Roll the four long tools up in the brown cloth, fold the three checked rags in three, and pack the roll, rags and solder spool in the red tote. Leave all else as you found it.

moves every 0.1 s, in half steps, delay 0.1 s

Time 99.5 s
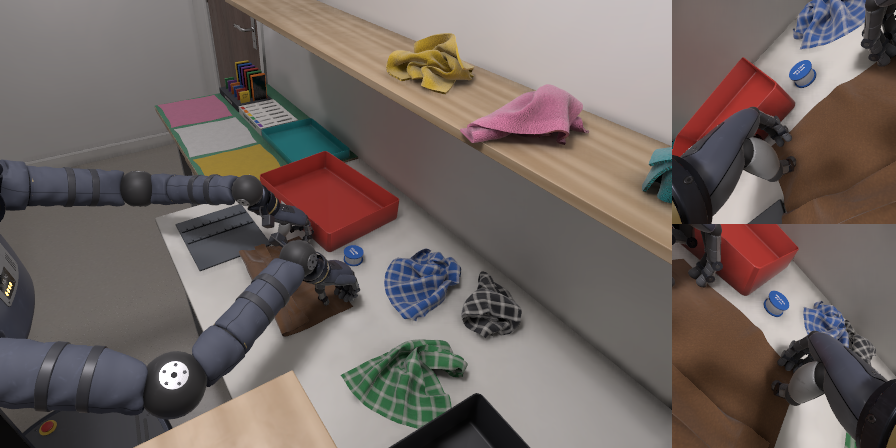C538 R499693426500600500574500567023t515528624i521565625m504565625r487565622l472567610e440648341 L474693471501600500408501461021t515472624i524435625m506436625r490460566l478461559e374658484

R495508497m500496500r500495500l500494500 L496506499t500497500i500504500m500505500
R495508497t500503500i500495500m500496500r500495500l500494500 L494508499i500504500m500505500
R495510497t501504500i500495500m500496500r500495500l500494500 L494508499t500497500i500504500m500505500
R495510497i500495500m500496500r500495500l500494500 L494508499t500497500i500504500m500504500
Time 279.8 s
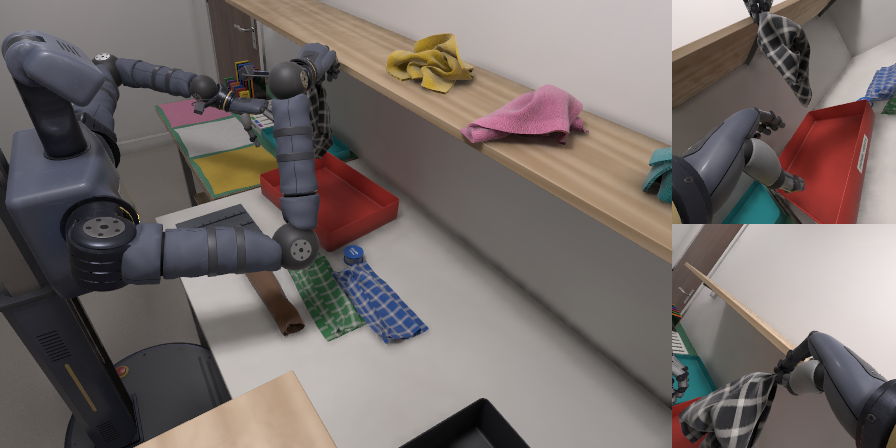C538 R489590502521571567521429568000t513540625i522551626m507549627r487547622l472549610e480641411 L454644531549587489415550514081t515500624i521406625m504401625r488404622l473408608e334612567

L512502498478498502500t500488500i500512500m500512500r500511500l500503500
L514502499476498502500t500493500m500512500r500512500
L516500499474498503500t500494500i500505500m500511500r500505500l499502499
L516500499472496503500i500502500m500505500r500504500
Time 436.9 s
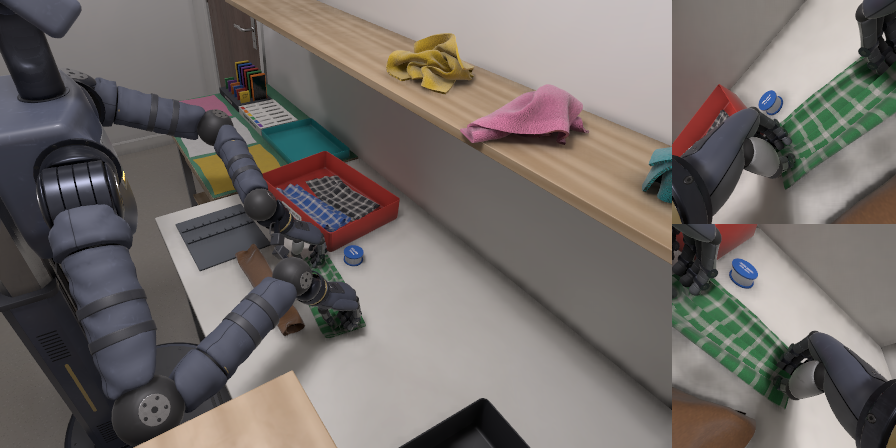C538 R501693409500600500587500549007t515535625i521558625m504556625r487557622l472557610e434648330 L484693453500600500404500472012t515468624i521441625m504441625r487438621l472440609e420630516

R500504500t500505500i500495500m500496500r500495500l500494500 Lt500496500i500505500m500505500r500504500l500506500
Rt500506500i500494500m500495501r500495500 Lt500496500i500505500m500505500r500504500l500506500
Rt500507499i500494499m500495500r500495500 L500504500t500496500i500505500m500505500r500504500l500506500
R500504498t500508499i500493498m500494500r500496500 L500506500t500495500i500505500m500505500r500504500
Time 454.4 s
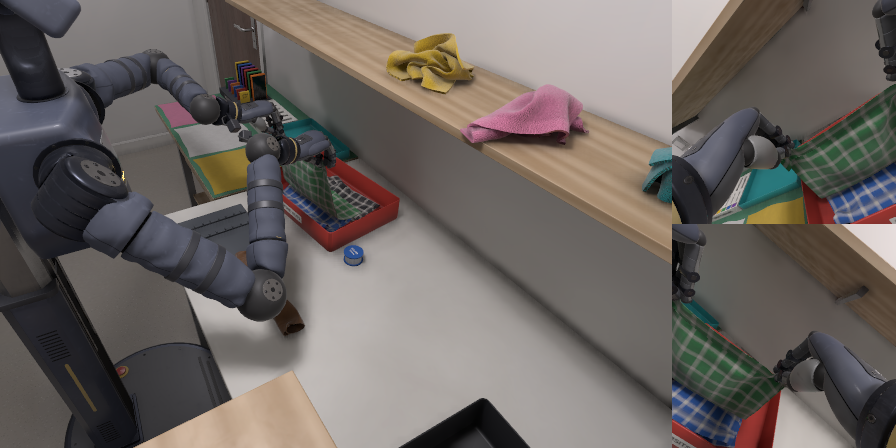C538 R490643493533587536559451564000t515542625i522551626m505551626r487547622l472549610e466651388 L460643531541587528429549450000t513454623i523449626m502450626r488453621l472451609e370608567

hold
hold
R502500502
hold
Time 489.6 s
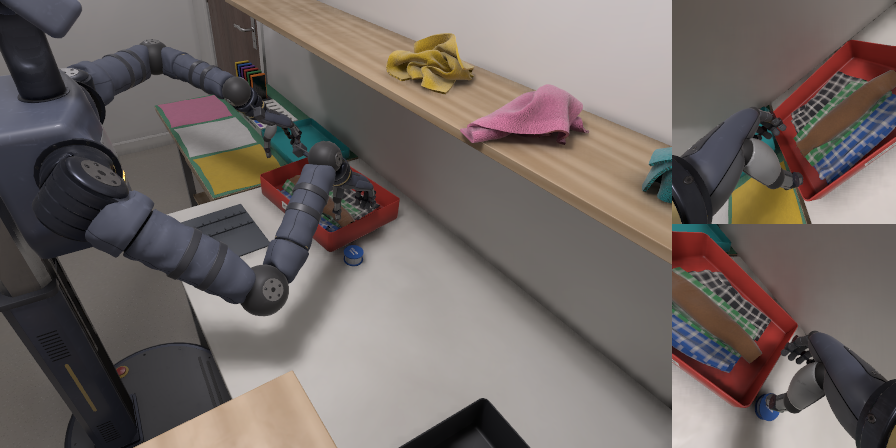C538 R509665475501600500568500573067t515506624i521588625m504588625r488588621l472590609e466650390 L460656536504600502413504451073t515497625i521409625m504409625r487409622l473410609e370601567

R508510448507498495500 L455482498505502493500l499497499
R509516451507498493500 L455486498505504493500
R506532468505498495500 L455490500505504493500
R503542485504500497500 L458492504503502493500
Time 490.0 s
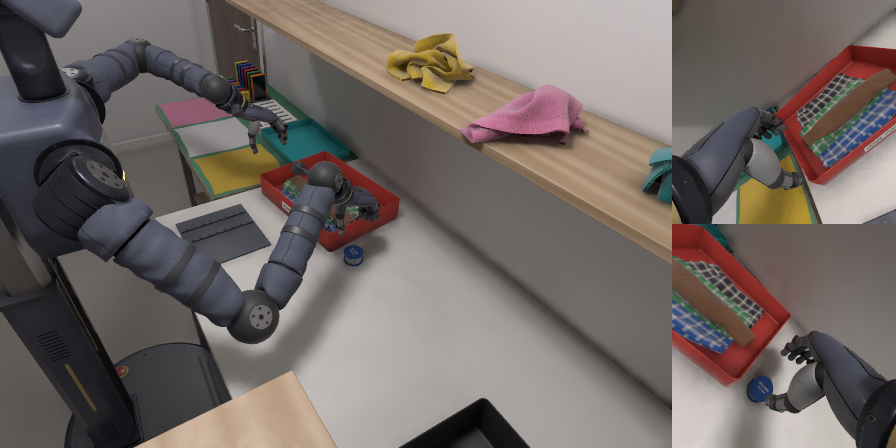C538 R511668464505600505567493574067t515506624i521588625m504588625r488588621l472590609e463653377 L450652536511599506412512453073t515497625i521409625m504409625r487409622l473409609e359601569

R503542495504500497500 L466494504503500495500
R502536498 L472496503503500495500
R502528498502500498500 L478498502502502498500
R500518500 L484500501
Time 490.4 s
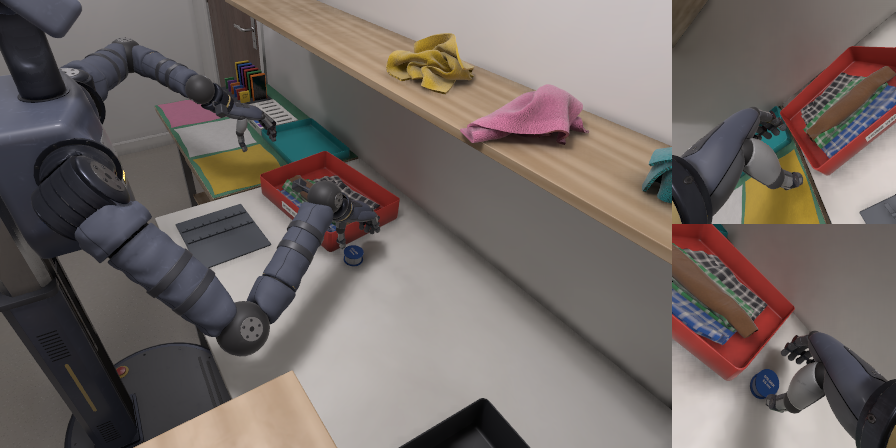C538 R512677462506600507566490574067t515506624i521588625m504588625r488588621l472590609e459656373 L443651537515599508413517454073t515497625i521409625m504409625r487409622l473409609e350601570

R498510500 L492500500500500500500
hold
hold
hold
R500504500
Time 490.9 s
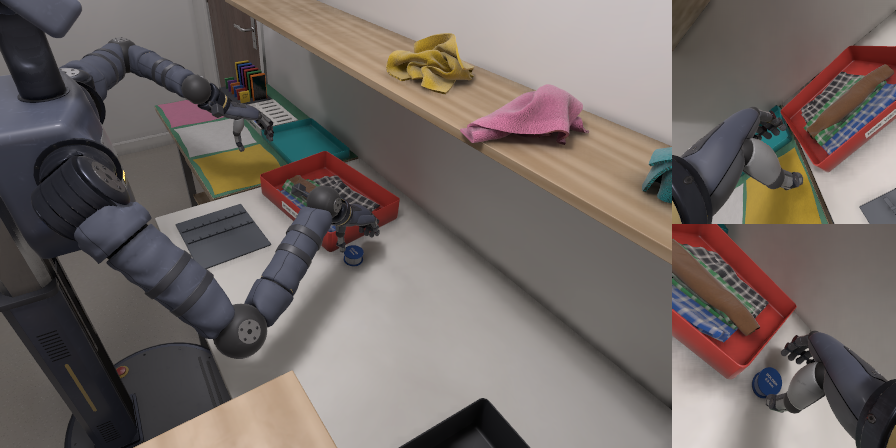C538 R512679463507599508566490574067t515506624i521588625m504588625r488588621l472590609e458657372 L442651537515599508413517454073t515497625i521409625m504409625r487409622l473409609e347601570

R500512500
R500522500
R500528500
R500532500
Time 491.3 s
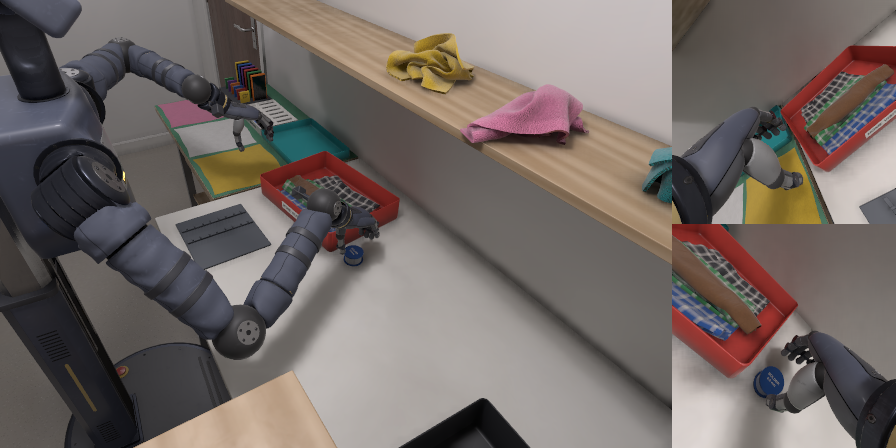C538 R512682463507599508566490574067t515506624i521588625m504588625r488588621l472590609e457657372 L442651537515599508413517454073t515497625i521409625m504409625r487409622l473409609e347601570

R500532500
R500528498
R500524498
R500518500
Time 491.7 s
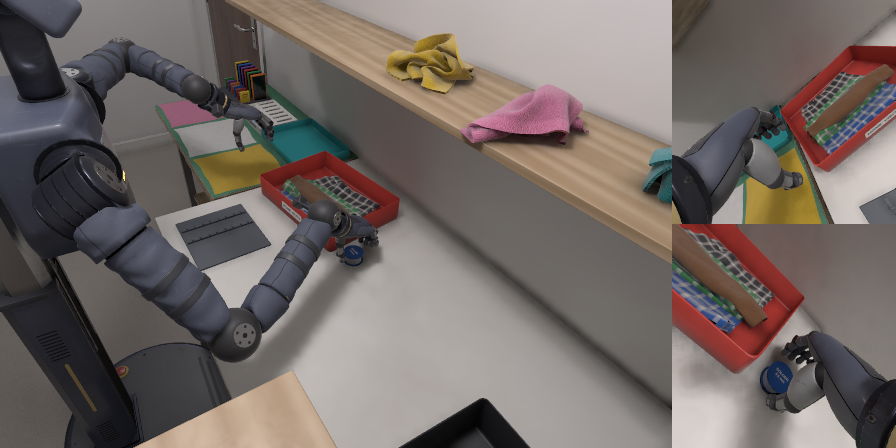C538 R512688462507599508566490574067t515506624i521588625m504588625r488588621l472590609e455659372 L442651537515599508413517454073t515497625i521409625m504409625r487409622l473409609e347601570

R500512500
hold
hold
hold
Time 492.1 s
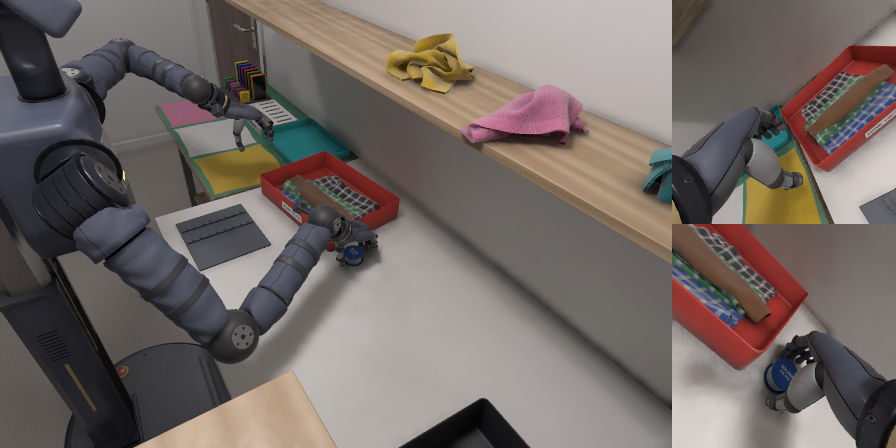C538 R512691462507599508566490574067t515506624i521588625m504588625r488588621l472590609e454660372 L442651537515599508413517454073t515497625i521409625m504409625r487409622l473409609e347601570

Rt500509500i500492500m500492500r500491500l500492500
Rt500513500i500488500m500488500r500488500l500488500
Rt500512500i500488500m500488500r500488500l500489500
Rt500503500i500499500m500499500r500495500l500496500
Rt500508499i500497500m500499500r500497500l500498500
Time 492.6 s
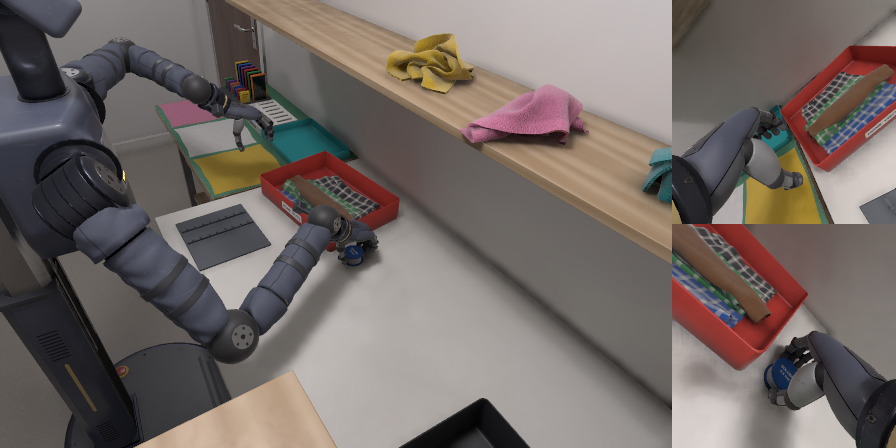C538 R512691463507599508566490574046t515517624i521577625m504577625r488577622l472579609e454660372 L442651537515599508413517454073t515497625i521409625m504409625r487409622l473409609e347601570

Rt500499500i500499500m500499500
Rt500505499i500494499m500496499
Rt501510498i500492499m500495499r500495500l500495500
Rt501514497i500491498m500496499
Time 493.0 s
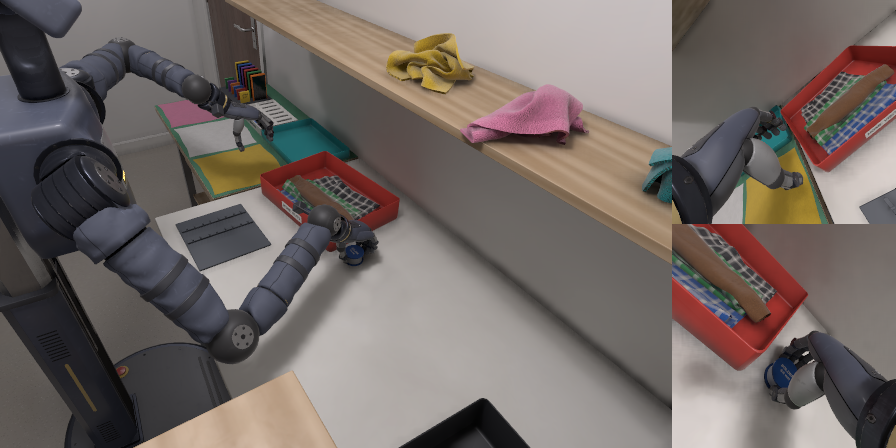C538 R512691462507599508566490574041t515519624i521575625m504576625r488575622l472577609e454660372 L442651537515599508413517454073t515497625i521409625m504409625r487409622l473409609e347601570

R500500500t501511498i499493499
Rt500509499i499493499m500495500r500496500l500496500
Rt500506500i499495500m500496500
Rt500504500i500496500m500497500
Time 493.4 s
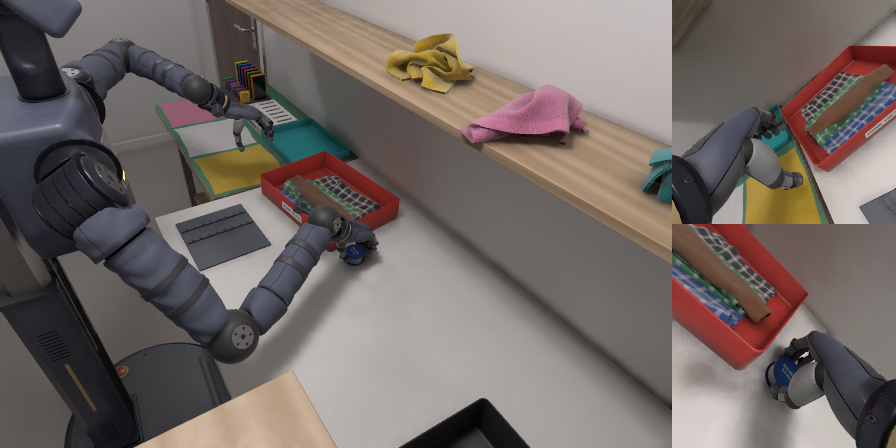C538 R512691462507599508566490574036t516523623i521573625m504574625r488570622l472572609e454660372 L442651537515599508413517454073t515497625i521409625m504409625r487409622l473409609e347601570

Rt500502500i500497500m500498500
Rt500501500i500498500m500499500
Rt500501500i500499500
Rt500501500
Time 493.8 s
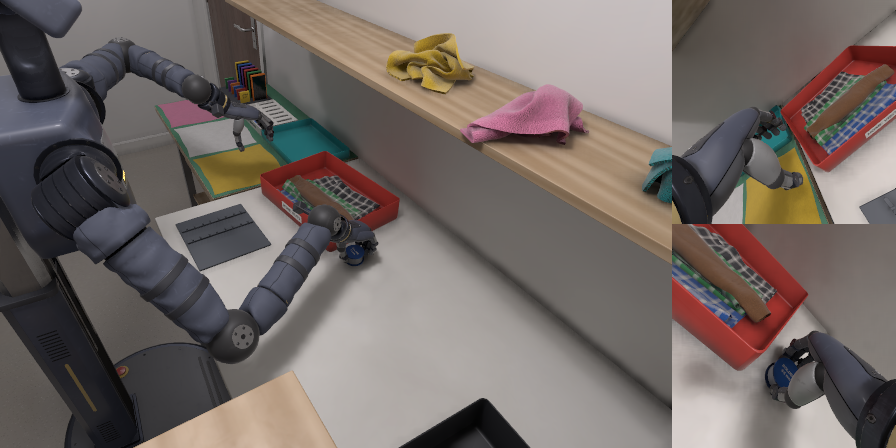C538 R512691463507599508566490574037t515521624i521572626m504573625r488568622l472569609e454660372 L442651537515599508413517454073t515497625i521409625m504409625r487409622l473409609e347601570

Rt499500500
hold
Ri500499500m500500499
Rt501500500
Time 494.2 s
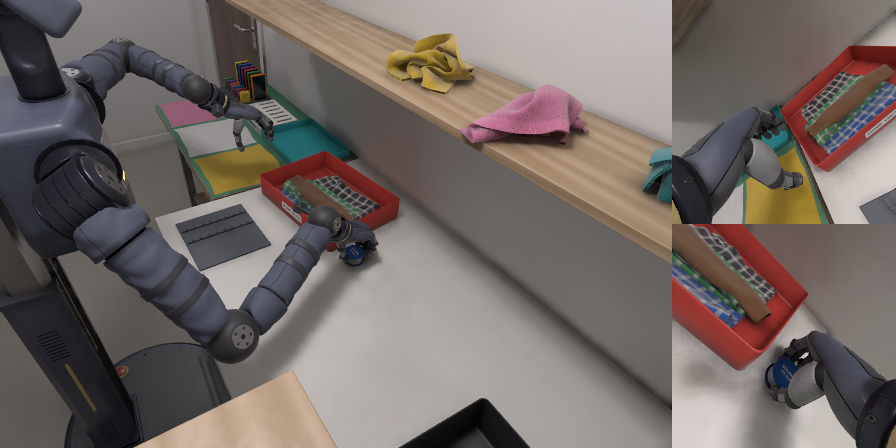C538 R512691463507599508566490574039t515519624i521573626m504573625r488568622l472569609e454660372 L442651537515599508413517454073t515497625i521409625m504409625r487409622l473409609e347601570

hold
Rm500500501
Rt500505499i500498499m500499500
Rt500509498i500496499m500497500
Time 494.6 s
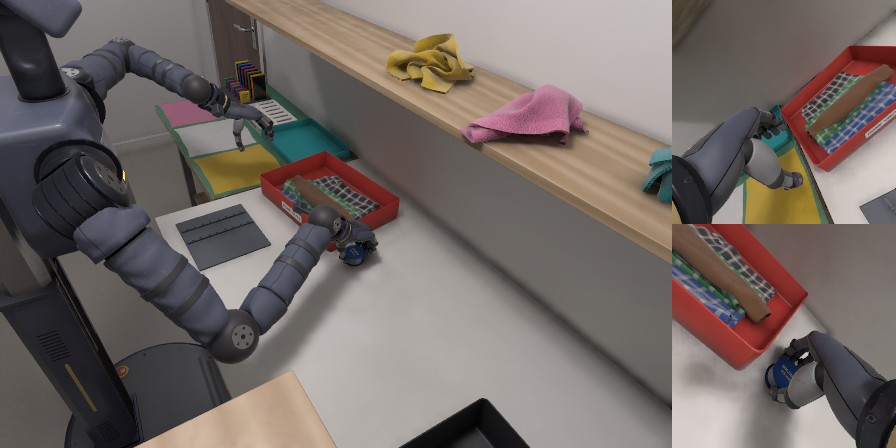C538 R512691463507599508566490574039t515519624i521573626m504573625r488568622l472569609e454660372 L442651537515599508413517454073t515497625i521409625m504409625r487409622l473409609e347601570

Rt500510498
Ri499496499
Rt500509498i499495499m500497499
Rt500510498i499494499m500495499r500498500l501499500
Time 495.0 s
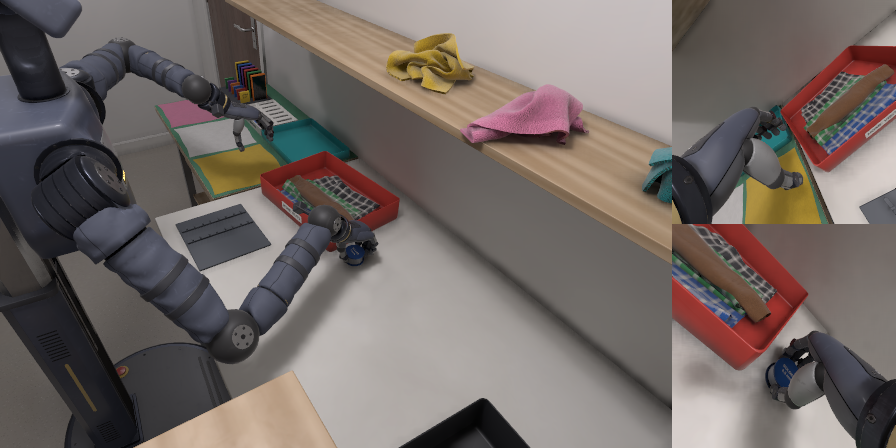C538 R512691462507599508566490574036t515522624i521572625m504573625r488568622l472569609e454660372 L442651537515599508413517454073t515497625i521409625m504409625r487409622l473409609e347601570

hold
hold
R500492500
R500486500i500494499r500498499
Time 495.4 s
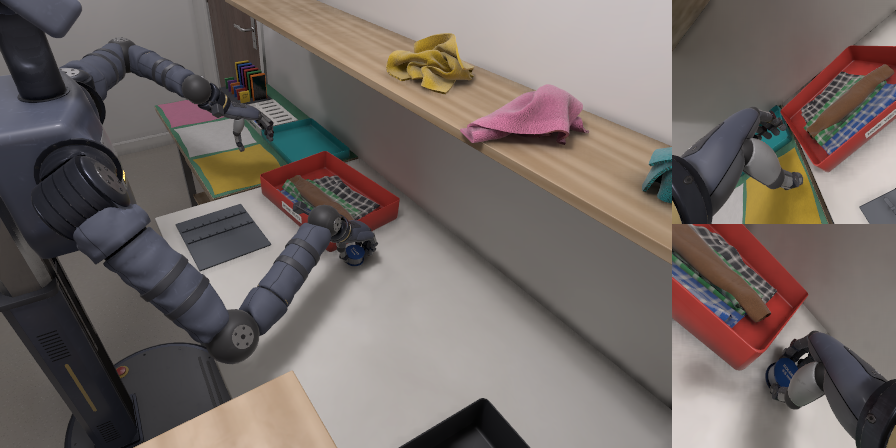C538 R512691462507599508566490574035t515522624i521571625m504572625r488567622l473568609e454660372 L442651537515599508413517454073t515497625i521409625m504409625r487409622l473409609e347601570

R500478500
R500472498
R500464500t500512498
R498458500t500513498i500494499
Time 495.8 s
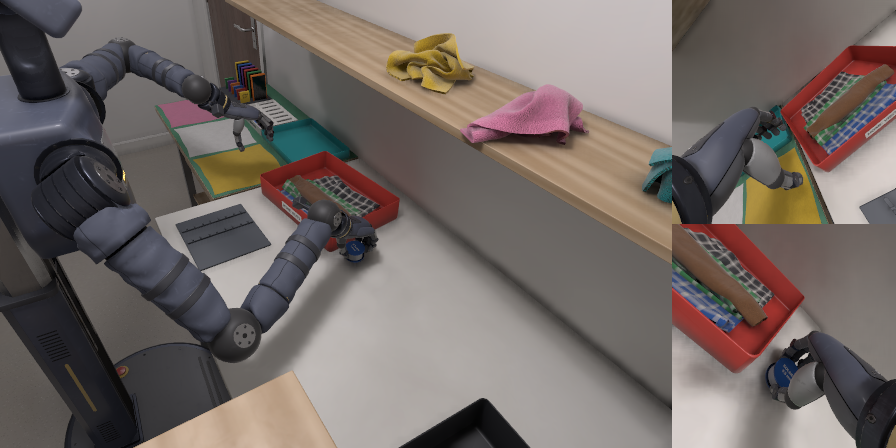C538 R512687462507599508566490574035t515522624i521571625m504572625r487566621l473568609e455659372 L442651537515599508413517454073t515497625i521409625m504409625r487409622l473409609e347601570

R500454500t500515497i500493499m501495499
R500452502500498500500t500516497i500492499
R501450508500496500500
R503452514500496500500
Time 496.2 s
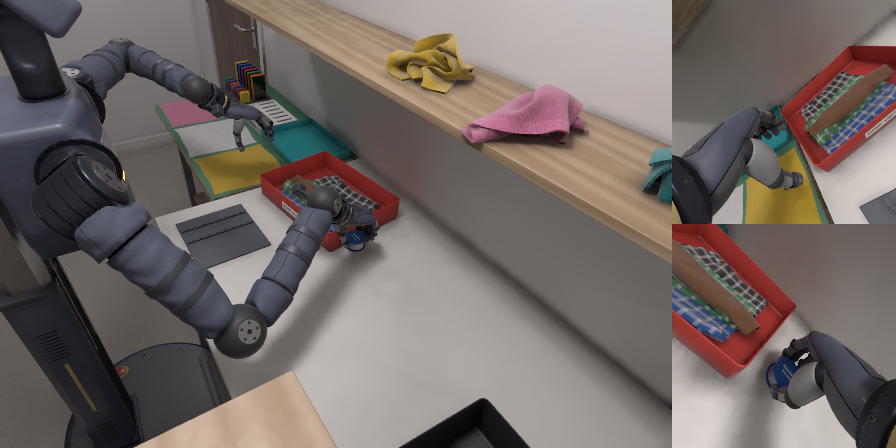C538 R512677463507599508566489574035t515522624i521571625m504572625r487566621l473568609e458656372 L442651537515599508413517454073t515497625i521409625m504409625r487409622l473409609e347601570

R505460526500494500500
R509470535500490500500
R512478541500490500500
R512484544500490500500
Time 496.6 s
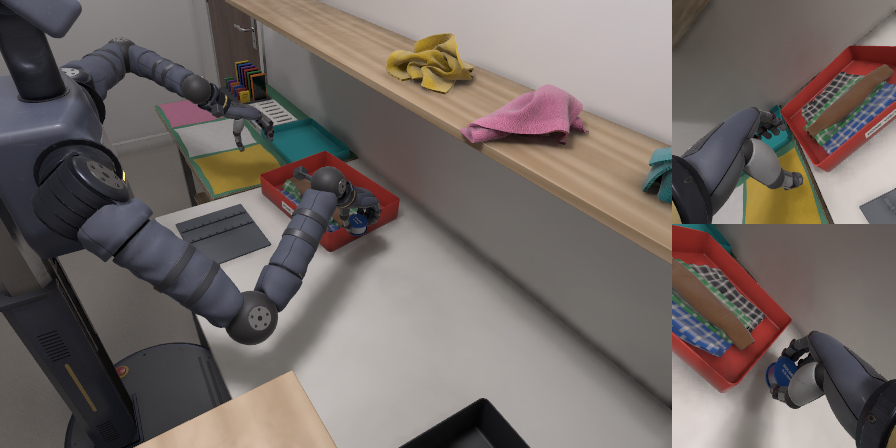C538 R513669468507599508562489578034t515522624i521571625m504572625r487566621l473568609e463653378 L442651537515599508413517454073t515497625i521409625m504409625r487409622l473409609e347601570

R514488544500492500500
R513492546500492500500
R513494546500492500500
R515496546502492500500
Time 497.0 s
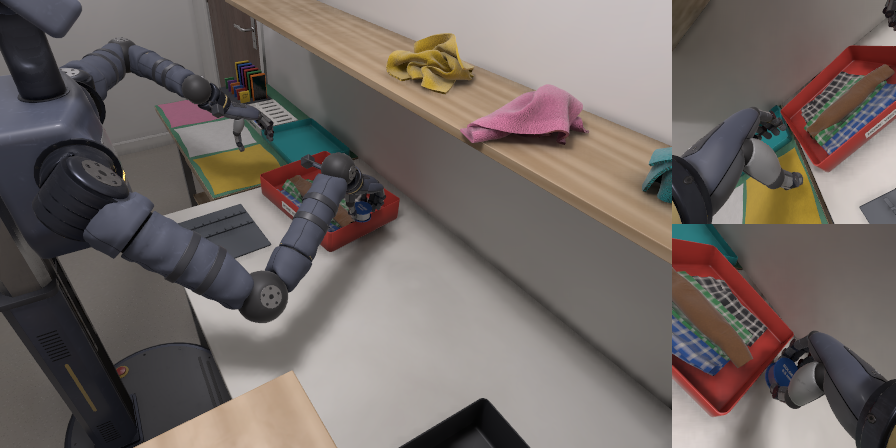C538 R516666478506600508556490582034t515522624i521571625m504572625r487566621l473568609e467650387 L442651537515599508413517454073t515497625i521409625m504409625r487409622l473409609e347601570

R515498546502492500500
R513500546500492500500
R515500546500494498500
R515502546500494498500
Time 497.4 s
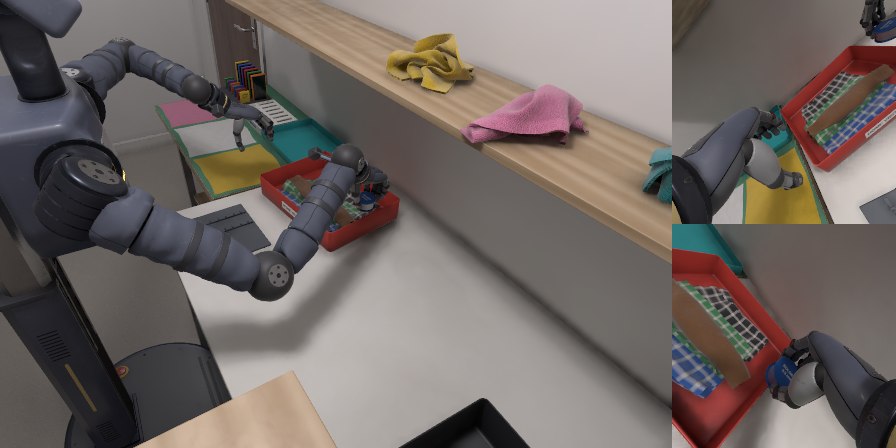C538 R519666488505600509551490585034t515522624i521571625m504572625r487566621l473568609e469646397 L442651537515599508413517454073t515497625i521409625m504409625r487409622l473409609e347601570

R515504546502494500500
R514506544502492500500
R511514537500492500500
R506522529500494500500
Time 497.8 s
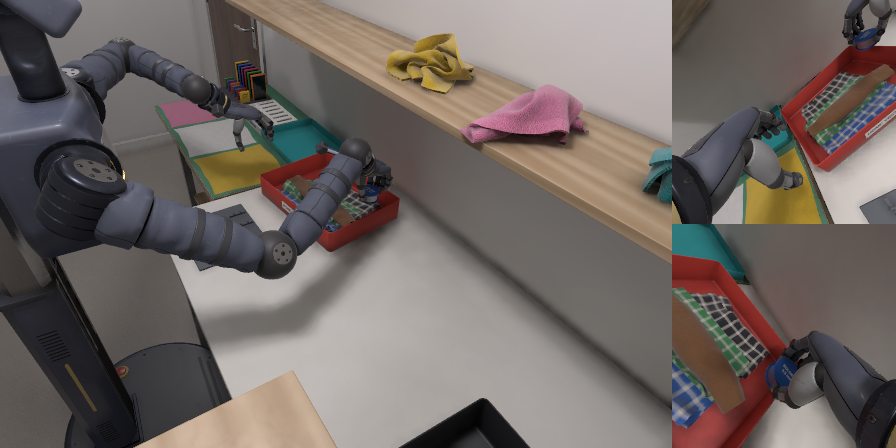C538 R523667499505599509547490588034t515522624i521571625m504572625r487566621l473568609e469642407 L442651537515599508413517454073t515497625i521409625m504409625r487409622l473409609e347601570

R503526518
R501524508502498498500
R499520504
R498514502
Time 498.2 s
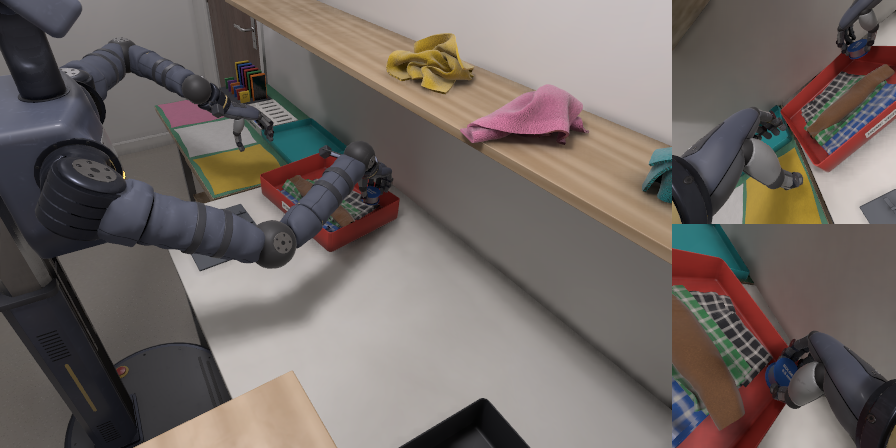C538 R524673503505599509544490589034t515522624i521571625m504572625r487566621l473568609e468641412 L442651537515599508413517454073t515497625i521409625m504409625r487409622l473409609e347601570

R500506500m500494498
R500502500
hold
hold
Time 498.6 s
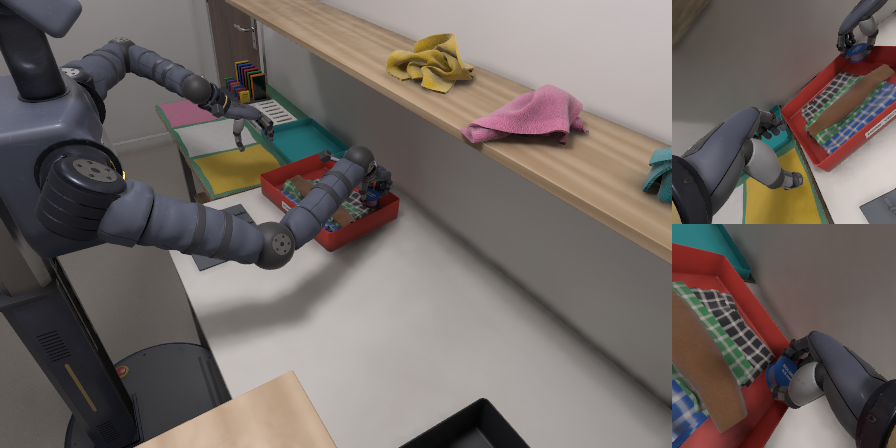C538 R524675504505599510543489589034t515522624i521571625m504572625r487566621l473568609e468642412 L442651537515599508413517454073t515497625i521409625m504409625r487409622l473409609e347601570

R502500498500498500500
R502504498
R504510497500496500500
R506516497500494500500
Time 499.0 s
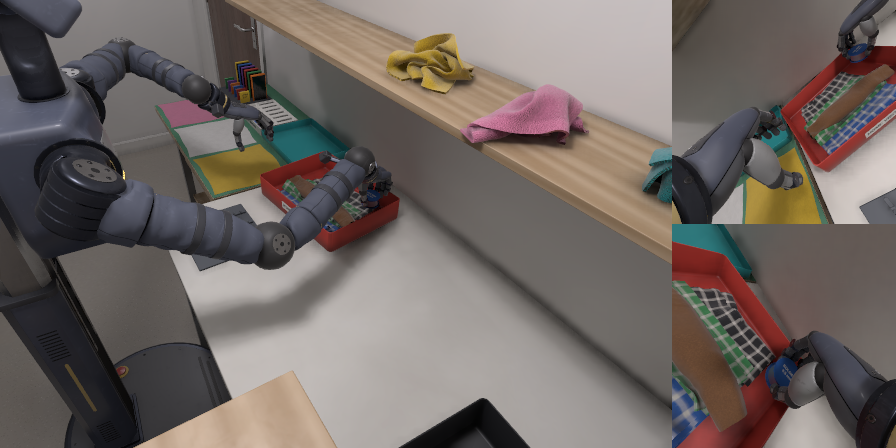C538 R524675503505599510543489590034t515522624i521571625m504572625r487566621l473568609e468642412 L442651537515599508413517454073t515497625i521409625m504409625r487409622l473409609e347601570

R506518497500494500500
R502518498500496500500
R500520498500498500500
R500522498
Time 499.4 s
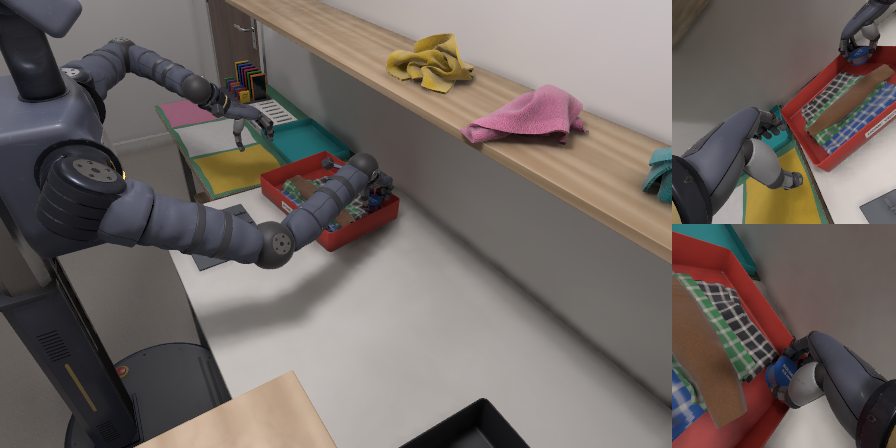C538 R525680503504599510539489591034t515522624i521571625m504572625r487566621l473568609e468642412 L442651537515599508413517454073t515497625i521409625m504409625r487409622l473409609e347601570

R500522500
R500520500
R500518500
R500516500
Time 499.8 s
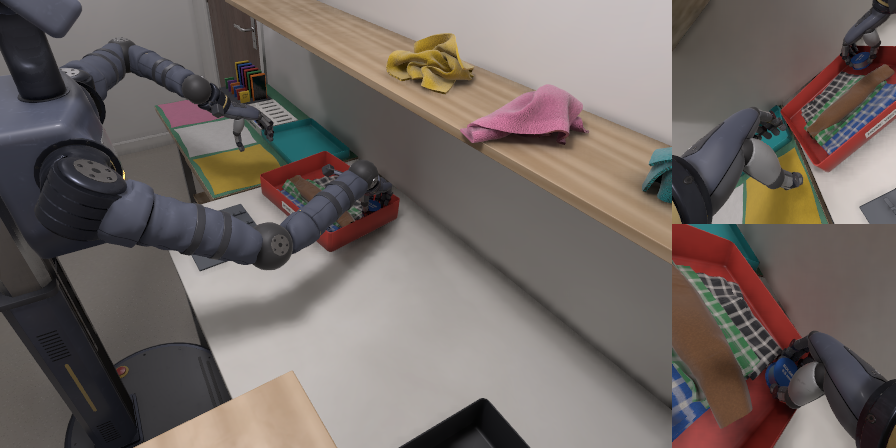C538 R525685503504599510539489592034t515522624i521571625m504572625r487566621l473568609e467643413 L442651537515599508413517454073t515497625i521409625m504409625r487409622l473409609e347601570

R500512500
R500508498
R498504500
hold
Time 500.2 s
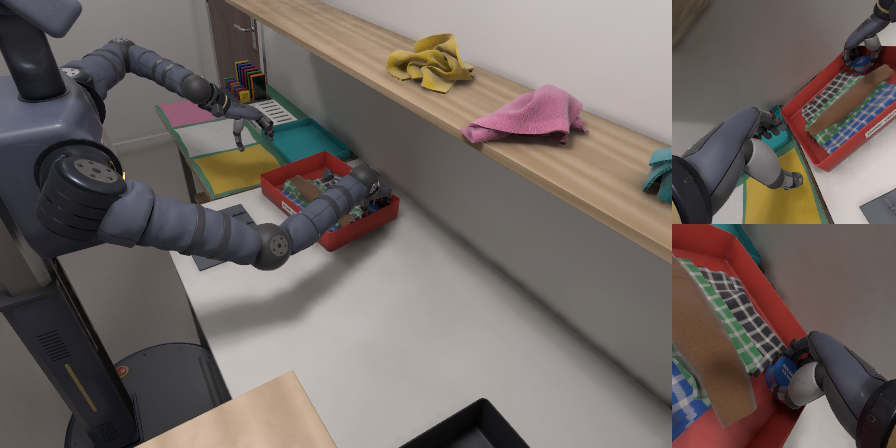C538 R525688503504599510539489592034t515522624i521571625m504572625r487566621l473568609e466644413 L442651537515599508413517454073t515497625i521409625m504409625r487409622l473409609e347601570

R500498500
hold
hold
R500502500
R500504500
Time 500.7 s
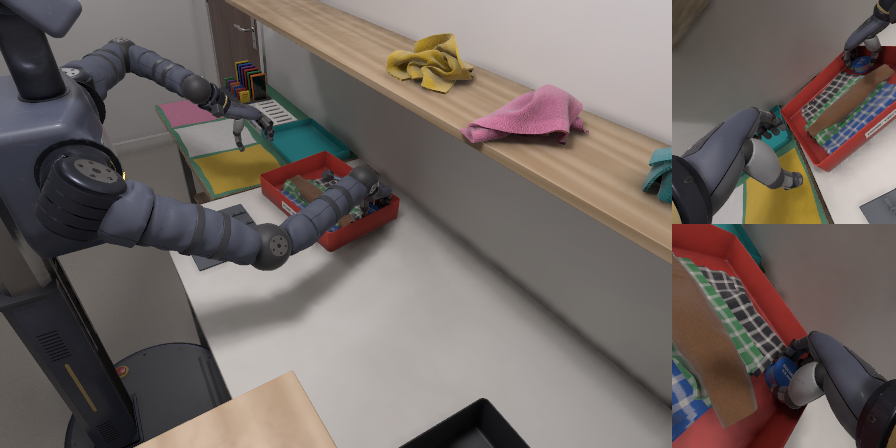C538 R525688503504599510539489592034t515522624i521571625m504572625r487566621l473568609e466644413 L442651537515599508413517454073t515497625i521409625m504409625r487409622l473409609e347601570

R498506500
R500506500
R500504498
R500502498
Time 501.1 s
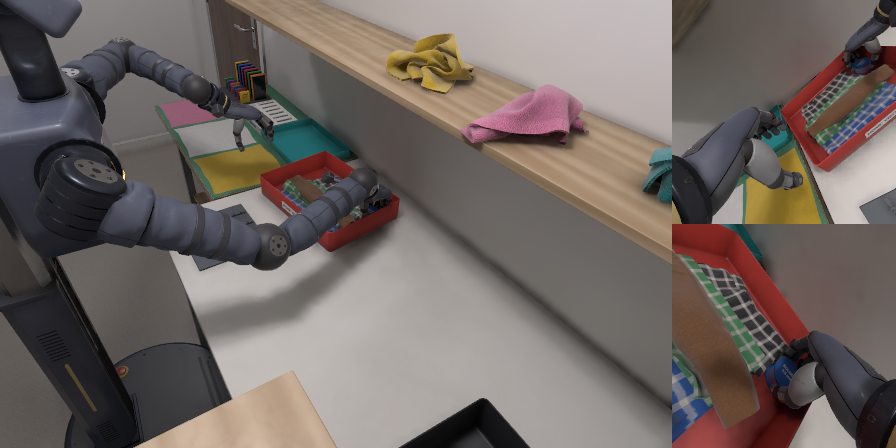C538 R525689503504599510539489592034t515522624i521571625m504572625r487566621l473568609e466644414 L442651537515599508413517454073t515497625i521409625m504409625r487409622l473409609e347601570

R500504498
R500504500
hold
R500502500
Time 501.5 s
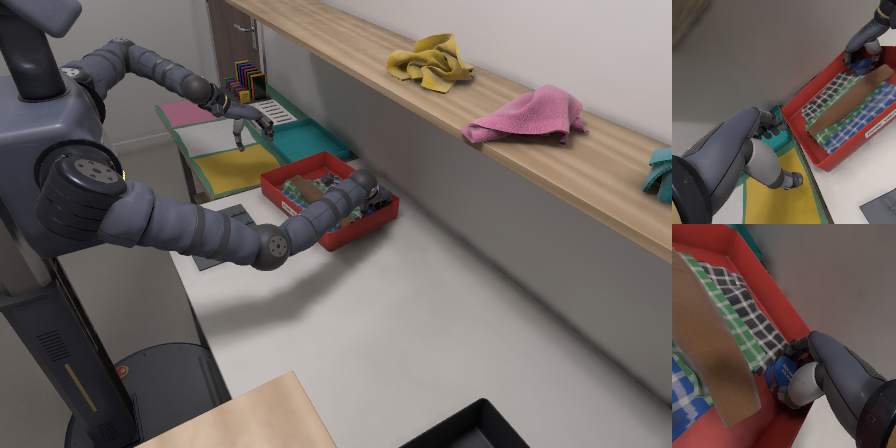C538 R525690503504599510539489592034t515522624i521571625m504572625r487566621l473568609e465644414 L442651537515599508413517454073t515497625i521409625m504409625r487409622l473409609e347601570

hold
R500502498
hold
R500502500
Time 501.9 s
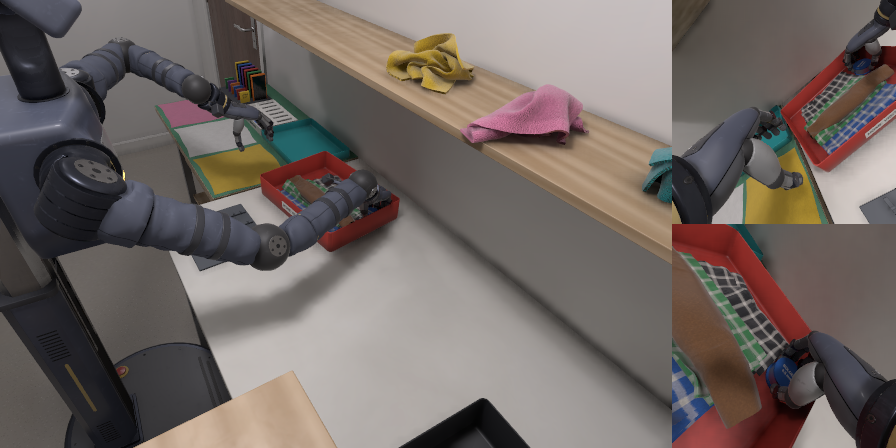C538 R525691503504599510539489592034t515522624i521571625m504572625r487566621l473568609e465644414 L442651537515599508413517454073t515497625i521409625m504409625r487409622l473409609e347601570

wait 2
Rt500511498i499494499m500495499r501499500
R502502498t500504500i500498500m500498500r500499500
Rt500499500i500501500m500501500r500501500l500501500
Rt500498500i500502500m500502500r500502500l500503500
Rt500497500i500503500m500504500r500504500l500504500
